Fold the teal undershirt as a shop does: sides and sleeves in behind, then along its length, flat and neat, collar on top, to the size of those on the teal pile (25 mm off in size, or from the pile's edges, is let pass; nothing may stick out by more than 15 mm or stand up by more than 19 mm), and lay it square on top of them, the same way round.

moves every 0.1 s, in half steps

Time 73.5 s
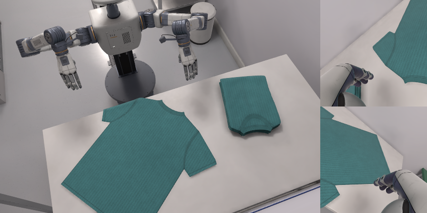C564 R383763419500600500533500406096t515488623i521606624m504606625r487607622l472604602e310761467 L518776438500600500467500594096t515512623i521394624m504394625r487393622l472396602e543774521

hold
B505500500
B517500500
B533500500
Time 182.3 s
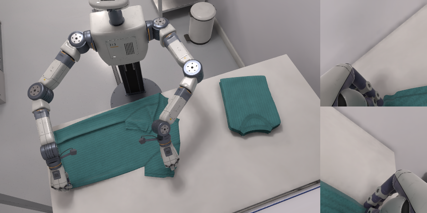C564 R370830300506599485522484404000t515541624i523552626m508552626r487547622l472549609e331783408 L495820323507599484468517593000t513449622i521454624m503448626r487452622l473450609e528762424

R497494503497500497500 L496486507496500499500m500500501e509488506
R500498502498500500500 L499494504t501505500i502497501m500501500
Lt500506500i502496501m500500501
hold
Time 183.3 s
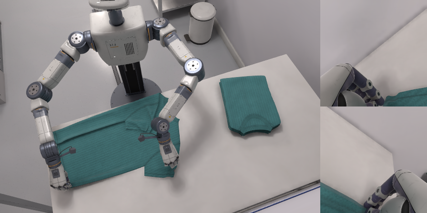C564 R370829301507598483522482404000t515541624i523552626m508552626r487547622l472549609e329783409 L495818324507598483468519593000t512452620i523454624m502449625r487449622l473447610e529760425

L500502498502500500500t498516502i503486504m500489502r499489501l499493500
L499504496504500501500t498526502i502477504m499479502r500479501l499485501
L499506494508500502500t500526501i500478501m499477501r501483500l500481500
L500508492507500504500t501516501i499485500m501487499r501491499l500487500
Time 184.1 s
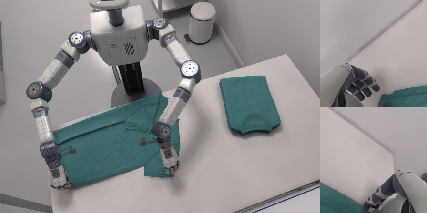C564 R370829301507598483522482404000t515541624i523552626m508552626r487547622l472549609e329783409 L495822322503600492468509594042t512482623i524425627m503425626r488426622l473424609e524763422

L502520492510498502500
L502522492508498502500t502499501i499500500
L501524494506500501500m501500500
L501526496i499501499
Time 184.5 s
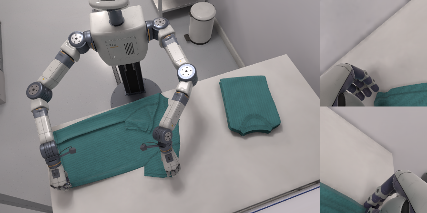C564 R369829301507598483522482404000t515541624i523552626m508552626r487547622l472549609e329783409 L495827321501600499467501594041t514481624i522425626m503425626r488426622l472423609e520766420

L501524496
L500522498
L500518498
L500510498
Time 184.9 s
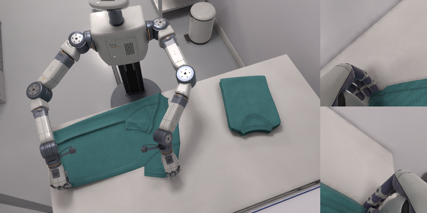C564 R370829301507598483522482404000t515541624i523552626m508552626r487547622l472549609e329783409 L495832320501600499467501594040t515481624i521426625m504425626r488426622l472423609e519769420

L500502500
hold
hold
hold
L500504500
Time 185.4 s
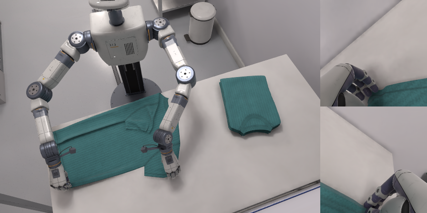C564 R370829301507598483522482404000t515541624i523552626m508552626r487547622l472549609e329783409 L495832320501600499467501594040t515481624i521426625m504425626r488426622l472423609e519769420

L500508500
L500510500
L500510500
L500510500
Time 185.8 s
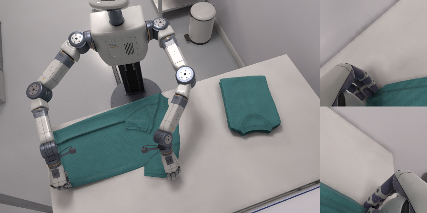C564 R370829301507598483522482404000t515541624i523552626m508552626r487547622l472549609e329783409 L495834320501600499467501594040t515481624i521426625m504425626r488426622l472423609e519770420

L500508500
L500506500
hold
hold
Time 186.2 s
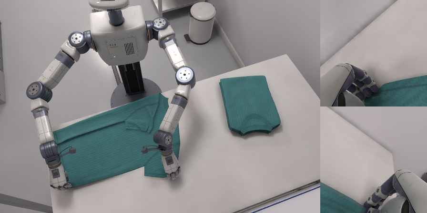C564 R369829301507598483522482404000t515541624i523552626m508552626r487547622l472549609e329783409 L495835320501600499467501594040t515481624i521426625m504425626r488426622l472423609e519771420

hold
hold
hold
L500502500
L500504500
L500506500
L498508500
Lt501500500
L500508500
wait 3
Lt501495500i500504500m500505500r500506500l500504500
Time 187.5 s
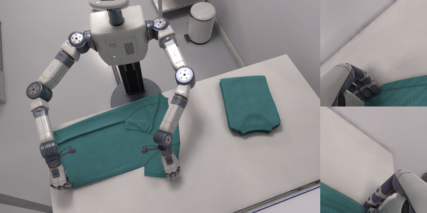C564 R369829301507598483522482404000t515541624i523552626m508552626r487547622l472549609e329783409 L495835320501600499467502594040t514481624i521426625m504425625r488426622l472423609e519771420

L500508502
L499510506i500504500m500505500r500506500l500505500
L499510506t501496500i500504500m500505500r500506500l500505500
L499508504t500496500i500504500m500505500r500506500l500505500
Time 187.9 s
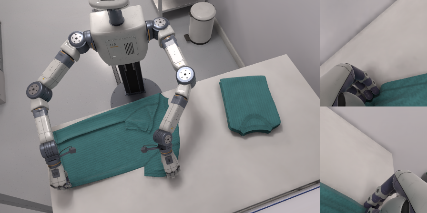C564 R369829301507598483522482404000t515541624i523552626m508552626r487547622l472549609e329783409 L495835321501600499467502594030t515476624i521430625m504431625r488433622l472429609e519771420

L499508504i500504500m500505500r500506500l500505500
L499510506t500496500i500504500m500505500r500506500l500505500
L499510506t501496500i500504500m500505500r500506500l500505500
L499510506t501496500i500504500m500505500r500506500l500506500
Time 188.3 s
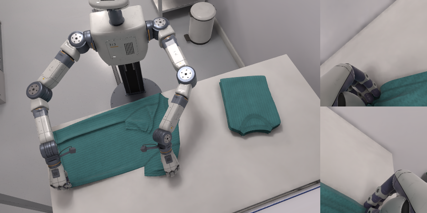C564 R369829301507598483522482404000t515541624i523552626m508552626r487547622l472549609e329783409 L494835322501600498467502594019t514471624i521436625m504439625r488442622l472436609e520771420

L501510506t501496500i500504500m500505500r500506499l500506500
L501510506t501496500i500504500m500505500r500506499l500506500
L499510506t501496500i500504500m500505500r500506500l500506500
L499510506t500496500i500504500m500505500l500506500
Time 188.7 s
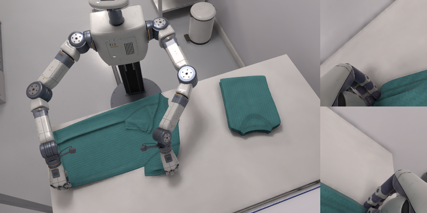C564 R369829301507598483522482404000t515541624i523552626m508552626r487547622l472549609e329783409 L494835323501600498467502594010t515467624i521440625m504444625r487449622l472444609e521771421

L499510506t500496500i500504500m500505500r500505500l501506500
Lt500495500i500504500m500505500l501506500
Lt500495500i500505500m500505500
Lt500494500i500505500m500505500
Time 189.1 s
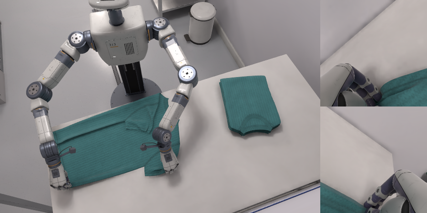C564 R369829301507598483522482404000t515541624i523552626m508552626r487547622l472549609e329783409 L494835324501600498467502594002t514464625i521445626m504449626r487453622l473450610e522770421

Lt501493500i500505500m500505500
Lt501497499i500506499m500501499
Li500507499m500501499
L501510502t501490497i500504498m500504498
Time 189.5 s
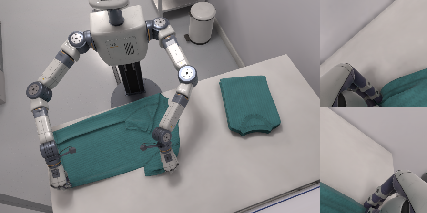C564 R369829301507598483522482404000t515541624i523552626m508552626r487547622l472549609e329783409 L494835323501600498467502594000t515464625i522449626m504450626r487453622l473451610e522770421

Lt502482495i499507497m501506498
Lt503474491i499510496m501508497
Lt503472489i499511495m501508496
Lt503472489m501509496
L500510500t503472489
Li497511495
hold
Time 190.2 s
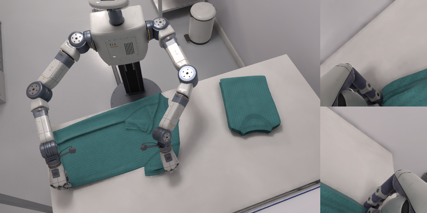C564 R369828301507598483522482404000t515541624i523552626m508552626r487547622l472549609e329783409 L494835324501600499467502594000t515463626i522450625m505451627r487453622l473451610e522770421

hold
hold
hold
L500500500498500500500
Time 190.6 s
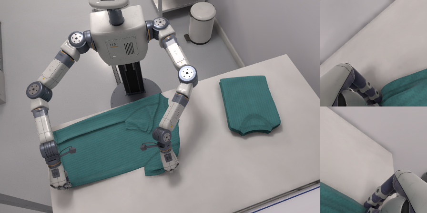C564 R369828301507598483522482404000t515541625i523552626m508552626r487547622l472549609e329783409 L494835324501600498467502594000t515463625i521449626m505450627r487453622l473451610e522770421

L500498502
L499488504496500499500
L496476507492500498500
L496466509491500496500
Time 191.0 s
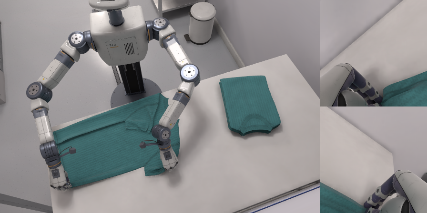C564 R370829301507598483522482404000t515541625i523552626m508552626r487547622l472549609e329783409 L494831325502600494467506594000t515462625i521448626m505450627r487453622l473451610e525769422

L495462511491500496500
L497462512491500496500
L495464513491500496500
L494468515491500496500
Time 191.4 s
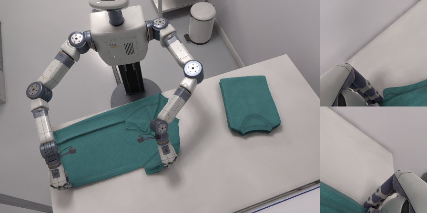C564 R370829301507598483522482404000t515541625i523552626m508552626r487547622l472549609e329783409 L493823327506599487467514593000t515462625i521448626m505450627r487453622l473451610e529765424

L495472513492500498500e513478507
L495478511494500499500
L496486507497500497500
hold
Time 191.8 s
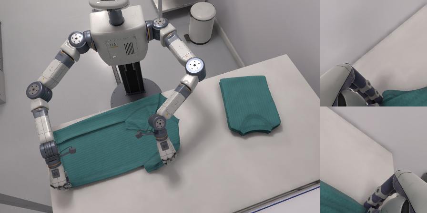C564 R369829301507598483522482404000t515541625i523552626m508552626r487547622l472549609e329782409 L492819329508598483468519593000t515462625i521448626m505450627r487453622l473451610e531761426

hold
L500500500
hold
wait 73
R500498502498500500500 L499494506498500500500
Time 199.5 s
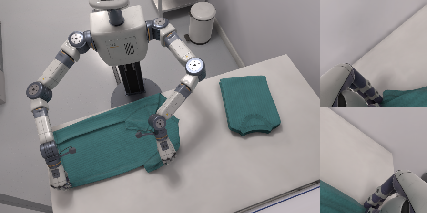C564 R370829301507598483522482404000t515541625i523552626m508552626r487547622l472549609e329782409 L492819329508598483468518593000t515462625i521448626m505450627r487453622l473451610e531761425

R499494504494500499500 L496484509494500499500
R497488505493500496500 L494474515492500498500
R496486509491500496500 L493466521491500496500
R493486511487500495500 L492462527489500495500
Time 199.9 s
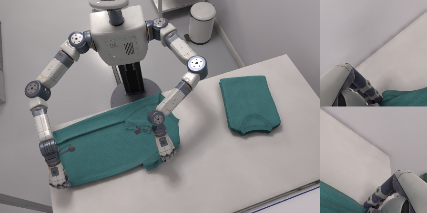C564 R369826302509597478521476405000t515541625i523552626m508552626r487547622l472549609e326783411 L491814332509597478468524592000t515462625i521448626m505450627r487453622l473451610e534759427

R494486515487500495500 L486460532487500495500
R494484515487500495500 L486462534487500495500
R494486515485500494500 L485466536487500493500e512478511
R492490515485500494500 L485472538487500493500
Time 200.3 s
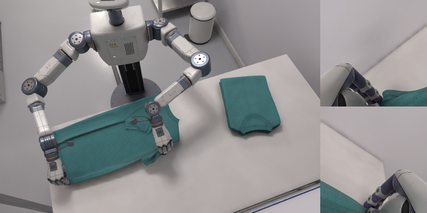C564 R368823305513594468520466408000t515541625i523552626m508552626r487547622l472549609e320783416 L488806339514594468470535589000t515462625i521448626m505450627r487453622l473451610e537755430

R492492517487500493500 L484478539487500495500
R491492519489500493500 L484480541489502495500
R491492520489500495500 L484482543489502495500
R491494520487500495500 L483484545489502495500e508490508
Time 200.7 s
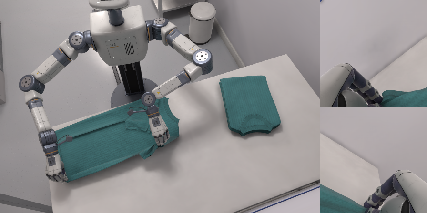C564 R366821307517590460519458411000t515541625i523552626m508552626r487547622l472549609e315784422 L485801346517590460472543586000t515462625i521448626m505450627r487453622l473451610e539753432

R491496522487500495500 L481486547489504495500e506488508
R491496522489500495500 L478488548489504495500e503492505
R491496522489500495500 L478490550489502495500e503494503
R491498520489500495500 L478494550491502496500
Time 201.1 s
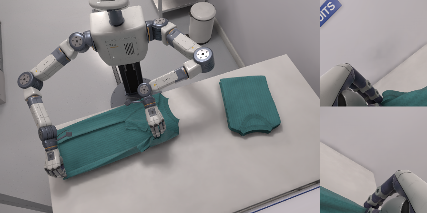C564 R364820313520585451517448416000t515541625i523552626m508552626r487547622l472549609e310786428 L480798358519585451476553581000t515462625i521448626m505450627r487453622l473451610e540752433

R491498520489500495500 L478496548491504496500
R493500519491498496500 L480500549493504496500
R491502519493498496500 L483504547495504497500
R491504519493500496500 L481508547494504499500e493502494
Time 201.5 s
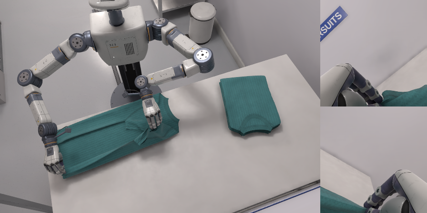C564 R363819317523581445516442420000t515541625i523552626m508552626r487547622l472549609e307789434 L476797368520581445480558579000t515462625i521448626m505450627r487453622l473451610e540753433

R493506519493500496500 L479512546496504499500e490500491
R494506517493500496500 L479514546497504497500
R492506517494500499500 L480518549497504497500
R494506515494500499500 L483518545496504499500
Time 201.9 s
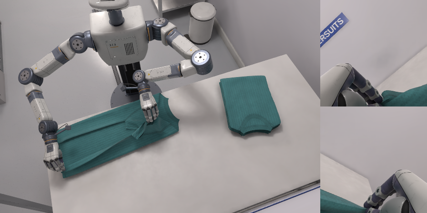C564 R361821320525577442514437423000t515541625i523552626m508552626r487547622l472549609e306792439 L471800378519579442483561577000t515462625i521448626m505450627r487453622l473451610e538754431

R494506515493500496500 L484522543496504499500
R494508515495500497500 L484524541498504500500e483514486
R493510513496500499500 L483526539500504500500
R495510511496500499500 L483530537502506500500
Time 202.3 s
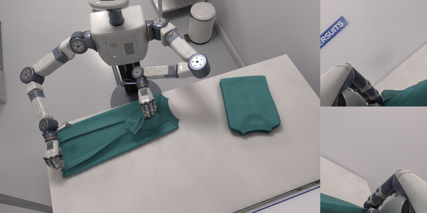C564 R360822323526575439513434426000t515541625i523552626m508552626r487547622l472549609e305796443 L468804386517578440485563577000t515462625i521448626m505450627r487453622l473451610e535758428

R495512511494500499500 L485536536
R495512511 L488540532502504500500
R495514511497500497500e500510510 L487542530502504500500e480526487
R495512511e501514515 L490544526504504499500
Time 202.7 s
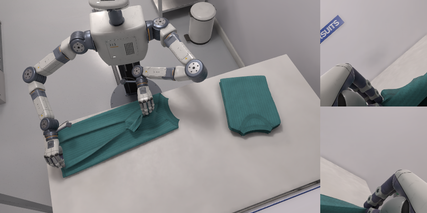C564 R359824326527572436512432428000t515541625i523552626m508552626r487547622l472549609e305800447 L464813394514579440488562578000t515462625i521448626m505450627r487453622l473451610e531764426

R496514509e503518515 L490542524504502499500
R496512507e504514511 L491540519504500501500
R497510505e503510507 L493538513504500501500
R499510504e501506504 L496528509
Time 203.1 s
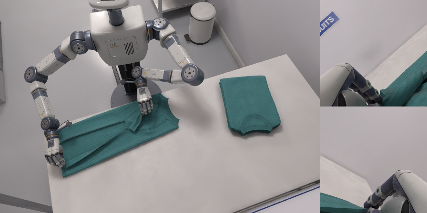C564 R358827327527572436512431428000t515541625i523552626m508552626r487547622l472549609e306803449 L462822399514580442488559580000t515462625i521448626m505450627r487453622l473451610e528770424

R500506502e501504502 L498520508502500500500
Re501504502
L500504500
hold
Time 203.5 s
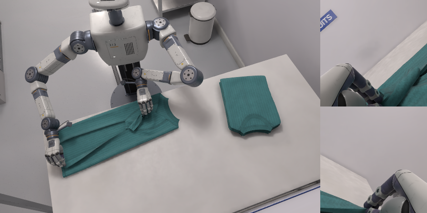C564 R358828328527572436512431428000t515541625i523552626m508552626r487547622l472549609e306803450 L462825400514581443488559580000t515462625i521448626m505450627r487453622l473451610e527772424

hold
hold
hold
R500500500501500502500t505539478i496475488 L500498500502500500500m499509495
R502498499505500503500t503526487i497486494m496495496r499507501l499506502 L500498500506500501500t502484494i500505497m499501497r499493501l498494501
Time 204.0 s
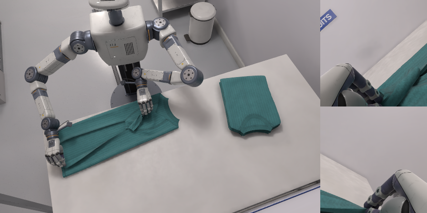C564 R358828328527573437513432428000t515541625i522552626m508552626r487547622l472549609e306803449 L462825399513582444488558581000t515462625i521448626m504450627r487453622l473451610e527772424

R503496497509500506500t501499498i499506499m497509499r499516501l498516502 L500498498510500502500t501504498i500488501m499487499r499484501l497482501
R500496498513500507500t500481500i499519500m498516500r500524500l500522501 L501498496514500503500t500518499i500480500m500475501r499476500l499475500
R500496498516500510500t501476501i499522499m499521500r500517499l501521499 L503498497516500504500t500522500i499481500m500481500r500482500l501480499
R500496498518500510500t500478501i499518499m499515500r501508499 L500498498517500506500i500487499m500487499r501491499
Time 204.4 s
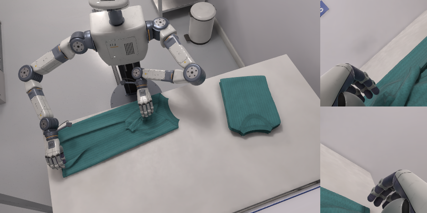C564 R358827327522580444517441421033t515523625i521571626m505571626r487570622l472573610e303793445 L462825399511587452487549586035t515478624i521428626m504428626r487430622l471426610e530771425

R500496498520500511500t500491499i500507499r501506499l501506499 L500498498517500506500t500506500i500495499m500496498r501494499l502496499
R501498496520500513500t500499500i500501500e498452473 L501498496517502506500
R501496496518500512500r500504500 L501496496518502504500r500497500
R501496496518498510500t500501500 L501496496519500505500
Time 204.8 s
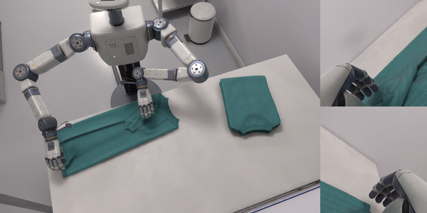C564 R358827327514589456521454414041t515519625i521575625m504575625r488575621l472577609e303784439 L462824399507593464486536592040t515481624i521426625m504425625r487425621l473423609e535769428

R500498498518498510500 L501498496517500506500e514482510
R502498499516500510500 L501500496513500505500
R502500499511500507500m500499500 L500498498510500502500
R502498499507500504500 L500498500508500502500
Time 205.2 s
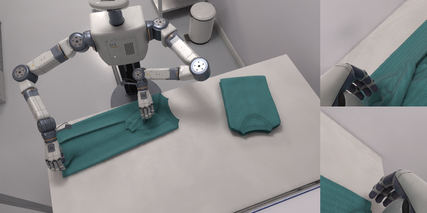C564 R358827327509593465524464410041t515519624i521575625m504575625r487575622l472577609e304781436 L462824399505596473484527595040t515481624i521426625m504425625r487425621l473423609e537766430

hold
hold
R500500500
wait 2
R500498500504498501500t500494500i500506500m500507500r500506500l500506500 L500498498502500500500t500506500i500494500m500494500r500494500l500494500
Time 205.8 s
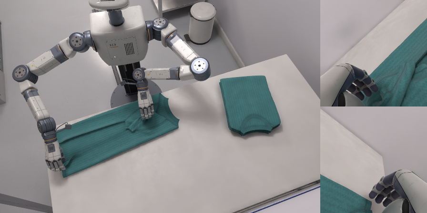C564 R358827327509594467524465409041t515519624i521575625m504574625r487575622l472577609e304781435 L462824399504597475484526595041t515481624i521425625m504425625r487425621l473423609e538766430

R500496500506498501500t500493500i500507500m500508500r500508500l500507500 L500496498504500501500t500507500i500493500m500493500r500492500
R500492498508500502500l500506500 L503496497508498502500i500494500l500494500
R500492498511500505500 L501494496510498502500t500503500
R500490498513498505500 L501494494512498503500
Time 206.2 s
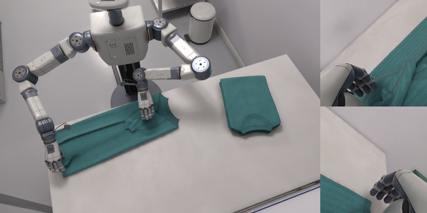C564 R358825327507596473526473407054t515512624i521581625m504582625r487582622l472584610e305780433 L462823398503598480483520597054t515488624i521419625m504419625r487418621l473416609e539765431

R502492499516498504500 L501492494514496503500
R502492499516498504500 L501492494514496503500
R503492497517498506500 L502494492514498503500
R502494499517498506500 L502496492514498501500
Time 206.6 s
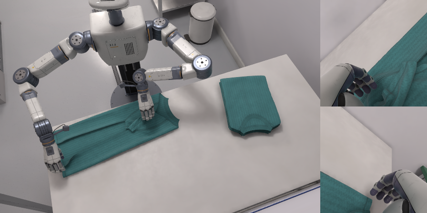C564 R359824327503599485528485405055t515512624i521581625m504582625r487583622l472584610e308780429 L463822397501600491480509598054t515488624i521419625m504418625r487418621l473416609e540764432

R502494499516498504500 L500494492514496503500
R500494498516498504500 L499496494514496503500
R500496498517498506500 L500496492514496503500
R501496496517498506500e518490476 L502498492514498503500
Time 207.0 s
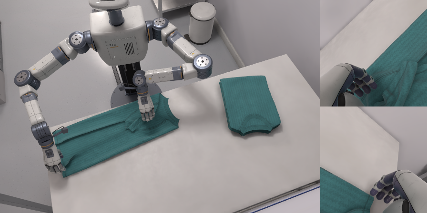C564 R359823327500600497530498405055t515512624i521581625m504582625r487583622l472584610e311779425 L463821396499600501477499597054t515488624i521419625m504418625r487418621l473416609e540763432

R503498497515498506500 L500498492514498503500
R503496497516498504500 L500500492514496503500
R500500498516498504500 L500500492514496503500
R500500498515498506500 L500500492514498503500
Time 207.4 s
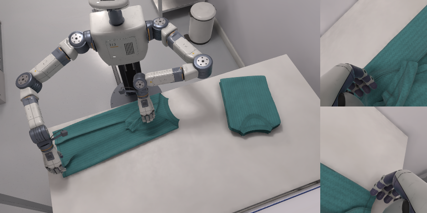C564 R359823327497600509531510405055t515512624i521581625m504582625r487583622l472584610e315778420 L463821395496599511475488596054t515488624i521419625m504418625r487418621l473416609e540762432

R500500498517498506500 L500500492514498503500
R503500497518498504500 L502500492514496503500
R501500496515498506500 L502500490514496503500e496494499
R501500496515498506500e524492477 L500500490516496504500
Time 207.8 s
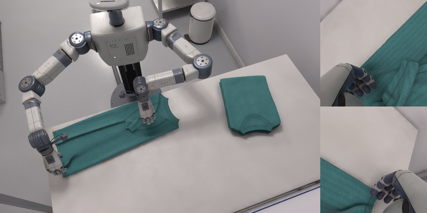C564 R359823327492597521532522408055t515512624i521581625m504582625r487583622l472584610e320778414 L463821393494597522474477594054t515488624i521419625m504418625r487418621l473416609e539762431

R500502498517498506500 L500502490516496504500
R501506496515498506500 L500506490516496504500
R503516497515496506500 L500516490515496506500
R502516492515496506500 L499516485513496505500
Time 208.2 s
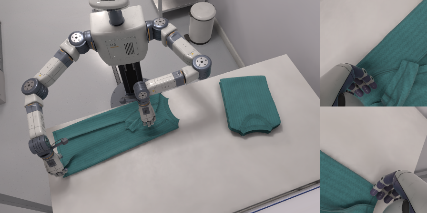C564 R359824327488594532533534412055t515512624i521581625m504582625r487583622l472584610e326776409 L463823391489594533472466590054t515488624i521419625m504418625r487418621l473416609e538762430

R499518494515498506500 L498520489514496503500
R498520501511498505500 L494520499512496503500
R496518507507498504500 L491518510510498502500
R491514519 L485512527
